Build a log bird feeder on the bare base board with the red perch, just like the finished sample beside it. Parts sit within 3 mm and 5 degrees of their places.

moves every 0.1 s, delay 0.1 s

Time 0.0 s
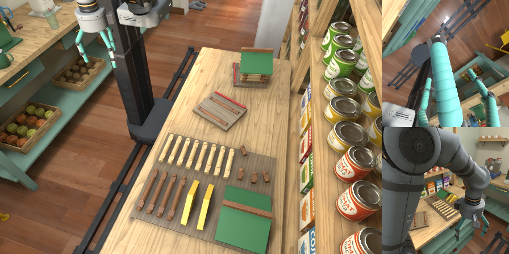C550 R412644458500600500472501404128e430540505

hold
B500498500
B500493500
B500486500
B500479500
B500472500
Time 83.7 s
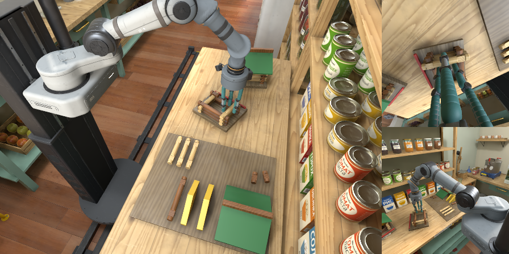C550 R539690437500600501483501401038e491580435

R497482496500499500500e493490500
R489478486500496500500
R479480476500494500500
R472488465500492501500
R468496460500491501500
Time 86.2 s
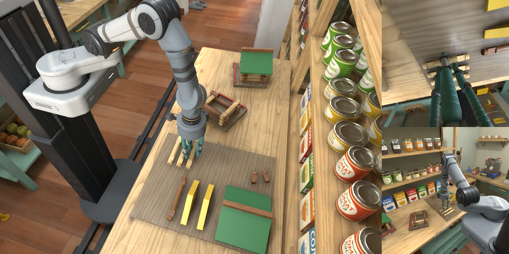C550 R498701386499600501524501403038e478573398

R500502500
hold
hold
R500500500500500500484
hold
hold
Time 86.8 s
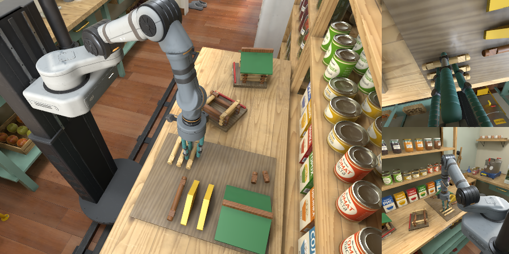C550 R499702386500600501524501403037e479574397

hold
hold
hold
R500499500
R500491502
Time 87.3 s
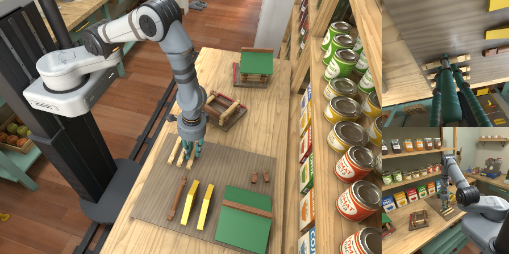C550 R499702386500600501524501403030e479574397

R501482505500501500500
R503475514500503500500
R506471525500504501500
R509472535500505501500
R511477542500507500500
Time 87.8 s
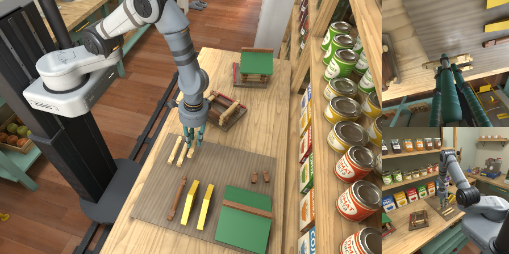C550 R501690394500600500519500402030e476565405

R511483545500508500500
R512487547501508500500
R513490549501508500500
R513493549501508500500
R513495549500508500500
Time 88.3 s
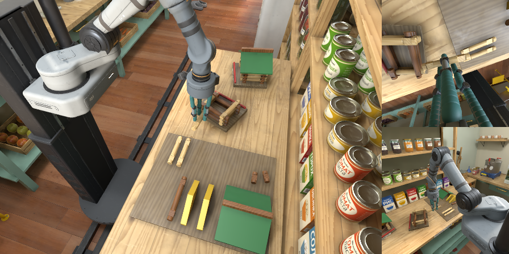C550 R507682420499600500504500400030e474560425

R513498549500508500500
R513501550501508500500
R513503548501508499500
R512506543501508499500
R509509536501506499500
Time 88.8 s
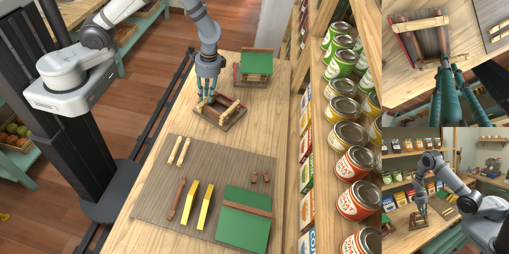C550 R514682446499600500488500401030e475563443

R506510525501504499500
R504509513
R502506506500501500500
hold
hold
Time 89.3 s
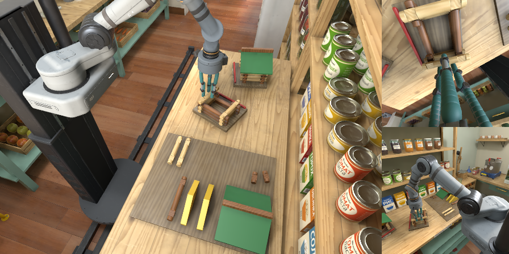C550 R516686456499600500483500402030e477568450

hold
hold
hold
R500500499
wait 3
R500503500
R500506500
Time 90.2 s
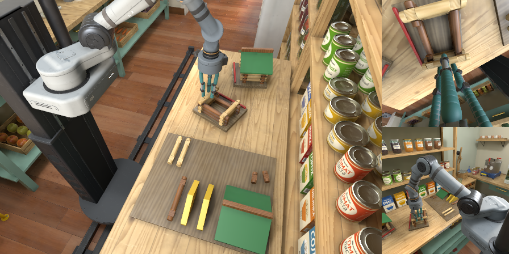C550 R516686456499600500483500401030e477568450

R500508500
R500508500
R500505501
hold
hold
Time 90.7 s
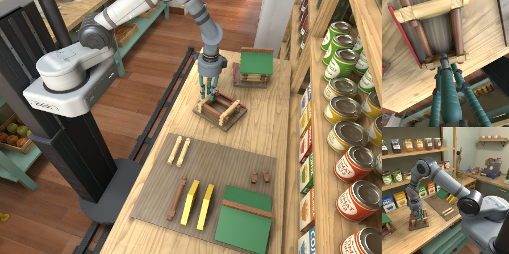C550 R516690456499600500483500402030e479570450

hold
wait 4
R500501501501500500511
hold
R500501500500500500500
hold
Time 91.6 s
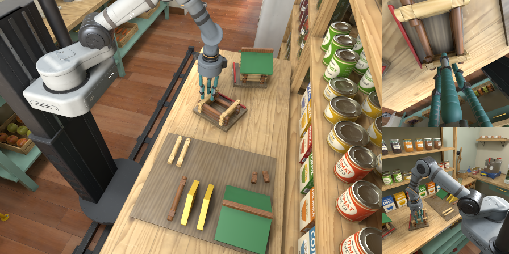C550 R516690456499600501483501401039e479570450

hold
hold
R501494500
R500485500
R497480490500499500500e489487494
R493480474500497500500
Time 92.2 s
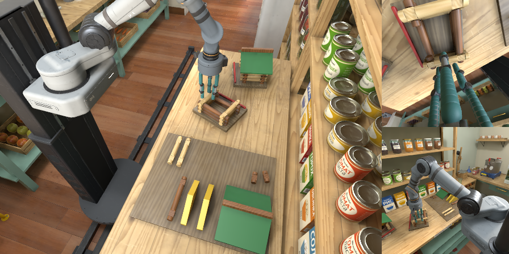C550 R516687456499600501483501401041e478568450

R488483461500496500500
R487488452500496500500
R486491449500495501500
R486493449500495501500
R486495448499495501500
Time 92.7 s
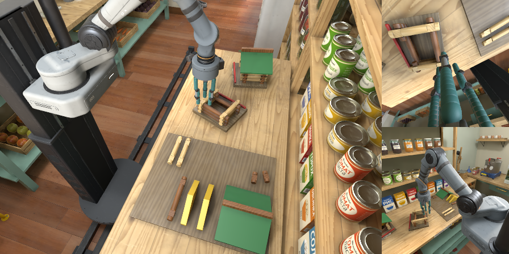C550 R510678435500600501490501400041e472559437

R486496448499494501500
R486497448500494501500
R486498448500495500500
R485499448499495500500
R485499449499495501500e494499469
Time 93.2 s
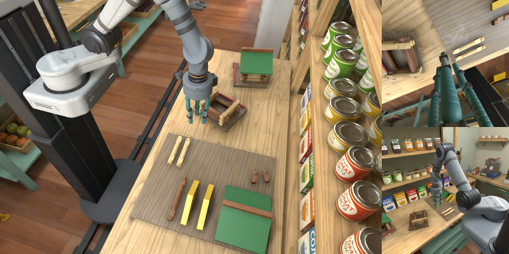C550 R503676406500600502501502400041e469555417

R486501448499495501500e495503468
R486502449500495500500
R486503448500494500500
R486505447499494500500
R486507448499495500500
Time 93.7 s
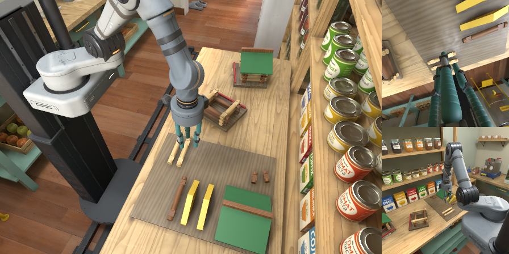C550 R495677377500600502511502401041e466556398

R486509450499495500500
R486513451499495500500
R487517451499495500500
R488522458500496500500
R491527469500497500500
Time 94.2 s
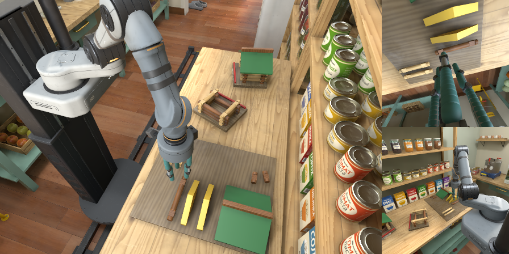C550 R488683349500600501521501402041e465562376

R495527482499498500500
R499522494
R501514500
hold
hold
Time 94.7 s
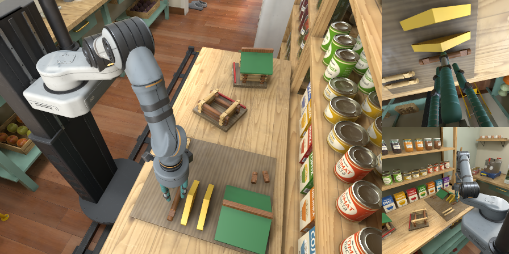C550 R485696340499600501525501403041e466572365

hold
hold
R500505500
R500511500
R500513500
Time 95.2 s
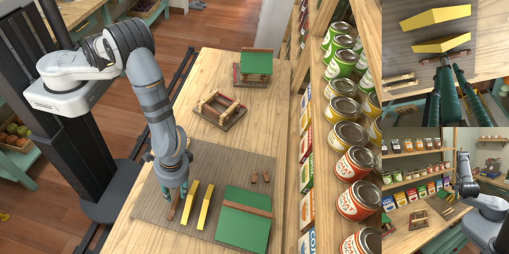C550 R485697340499600501525501403041e466573365

R500512500e501512501
R500509500e501509500
R500505501
R500502499
hold
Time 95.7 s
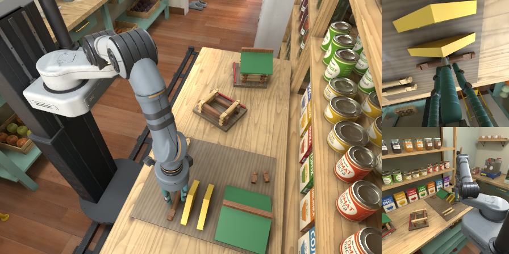C550 R485702340499600501525501403041e467577364

R500500500500500500481
R500500501
hold
hold
hold
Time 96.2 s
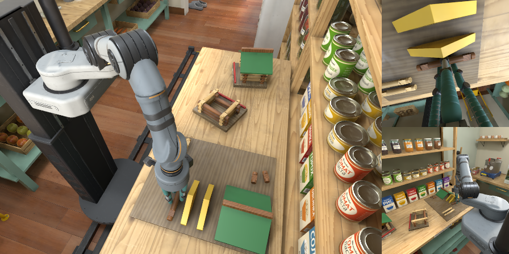C550 R485702340499600501524501403031e467577364

hold
R500498500500500500491
R500491500
R500481501
R502470505500499500500
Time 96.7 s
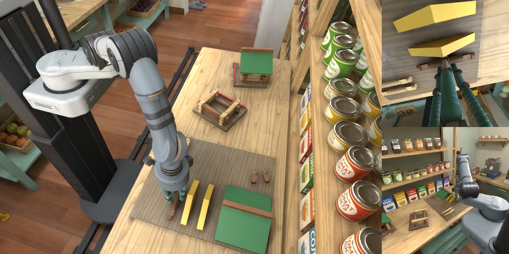C550 R485701340500600501524501403030e467576364

R504463512500496500500
R509465525500491500500
R514471537500487501500
R517478544501485501500
R517483545501485501500
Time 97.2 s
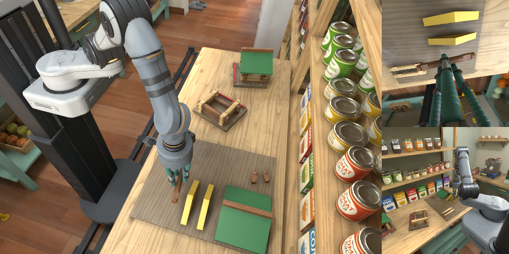C550 R489683351500600500536500407030e465562377

R517487546501484500500
R518489547500484500500
R518491549500484500500
R519494549501483500500
R518496548501483500500
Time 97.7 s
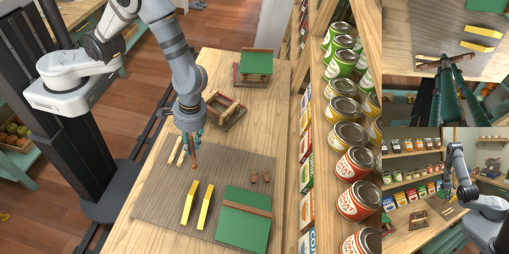C550 R498676377499600500563500422030e469555397

R518497547501483500500
R518498548501483500500e506503533
R519500549500484500500
R519501549500484499500
R519503548501483499500
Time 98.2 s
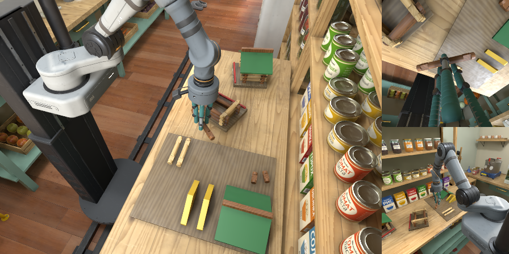C550 R508674404499600500585501447030e473556416

R518506547501483500500
R518509547501484499500
R516512542500486499500
R513514534500488499500
R509515522501492499500
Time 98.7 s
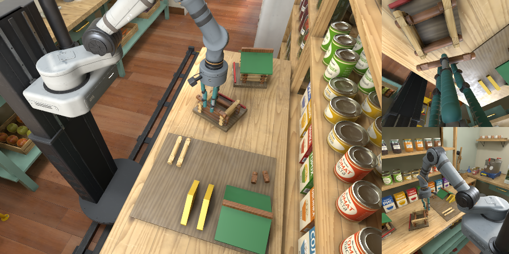C550 R518678429499600500597501475030e479561431

R505513511501496499500
R502507503
hold
hold
hold
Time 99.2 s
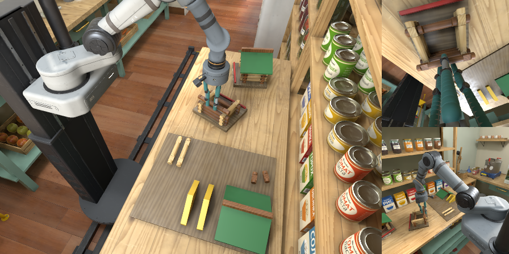C550 R520684436500600500599500483030e482565435

hold
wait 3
R500503499
R499506499
R500508500
R500509500
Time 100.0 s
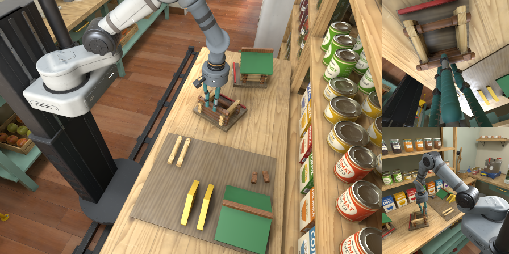C550 R520685436500600500598500483030e482565435

R500506500
hold
hold
R500500500500500501510
R500500500500500501508
R500500500500500500500
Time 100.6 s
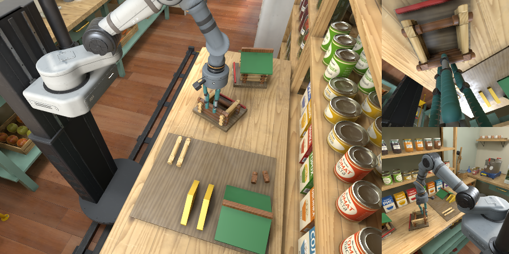C550 R520687436499600500598501483030e484567435

hold
R500495500
R501487499
R504481491500499500500
R509480479500497499500
